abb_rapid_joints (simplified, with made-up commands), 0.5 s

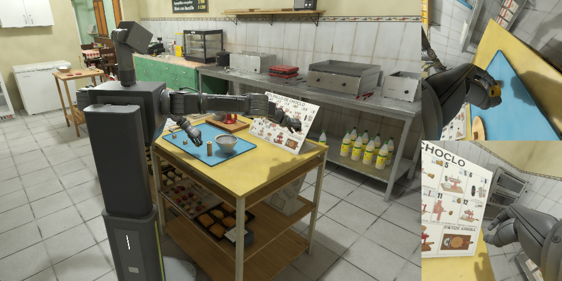R joints 77 88 -104 76 25 -35 116, 472 -719 160, 43 -16 -89, 28 -91 30, 4, tips 12 27 105, 13 52 105, 5 37 62, -8 34 55, -18 33 50. L joints 81 2 -113 84 99 -25 -57, 417 -181 74, 32 -20 -93, 54 84 0, 22, tips 13 -22 104, 20 -56 105, 5 -57 105, -8 -36 47, -18 -35 43. Torso joints 848. Base. Camera -987 -550 765, 89 18 -42, 19 -98 -3
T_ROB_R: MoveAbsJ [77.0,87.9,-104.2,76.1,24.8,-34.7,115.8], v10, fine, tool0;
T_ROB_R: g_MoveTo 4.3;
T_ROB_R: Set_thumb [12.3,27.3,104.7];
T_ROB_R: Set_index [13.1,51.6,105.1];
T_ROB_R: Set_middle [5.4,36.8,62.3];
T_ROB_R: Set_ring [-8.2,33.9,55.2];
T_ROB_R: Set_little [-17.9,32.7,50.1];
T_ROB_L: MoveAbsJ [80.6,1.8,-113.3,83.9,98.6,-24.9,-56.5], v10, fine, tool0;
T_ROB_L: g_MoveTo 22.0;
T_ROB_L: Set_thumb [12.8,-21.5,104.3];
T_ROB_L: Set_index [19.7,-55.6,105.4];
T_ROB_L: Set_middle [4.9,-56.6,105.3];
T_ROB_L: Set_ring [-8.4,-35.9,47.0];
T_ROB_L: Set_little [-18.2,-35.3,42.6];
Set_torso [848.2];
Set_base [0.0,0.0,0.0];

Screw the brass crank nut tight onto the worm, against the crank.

T_ROB_R: MoveAbsJ [76.8,87.8,-104.4,75.9,24.4,-34.5,116.5], v10, fine, tool0;
T_ROB_R: g_MoveTo 4.4;
T_ROB_R: Set_thumb [12.4,27.0,104.8];
T_ROB_R: Set_index [12.9,51.9,105.1];
T_ROB_R: Set_middle [5.1,36.6,62.0];
T_ROB_R: Set_ring [-8.2,34.0,55.6];
T_ROB_R: Set_little [-17.3,32.7,50.1];
T_ROB_L: MoveAbsJ [93.3,2.1,-115.9,99.6,86.6,-21.9,-31.2], v150, fine, tool0;
T_ROB_L: g_MoveTo 7.3;
T_ROB_L: Set_thumb [14.0,-37.1,100.1];
T_ROB_L: Set_index [18.6,-47.8,103.3];
T_ROB_L: Set_middle [4.8,-49.0,102.9];
T_ROB_L: Set_ring [-8.9,-35.4,46.7];
T_ROB_L: Set_little [-17.8,-35.3,42.5];
Set_torso [850.4];
Set_base [-0.1,0.0,0.0];
